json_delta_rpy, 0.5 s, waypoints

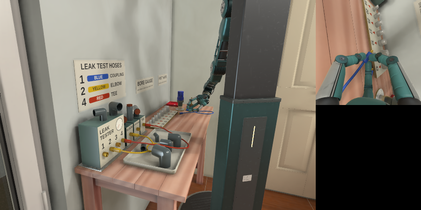R 376 96 871, -6 87 -50, 85 30 43, 11, tips 0 -16 151, 9 5 149, -14 8 151. Base. Camera -831 563 1211, 95 -19 -24, -19 -98 1

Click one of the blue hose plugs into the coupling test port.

{"arm": {"position": {"x": -1.2, "y": -0.2, "z": 0.7}, "rotation": {"roll": 0.0, "pitch": -0.2, "yaw": -0.1}, "grip": 0.00, "thumb": {"thumb_x": 0.0, "thumb_y": 4.1, "thumb_z": -1.9}, "index": {"index_x": -0.1, "index_y": 0.4, "index_z": 0.0}, "middle": {"middle_x": 3.6, "middle_y": -5.3, "middle_z": -2.1}}, "base": {"forward": -136.5, "left": 0.0, "turn_left": 0.0}}
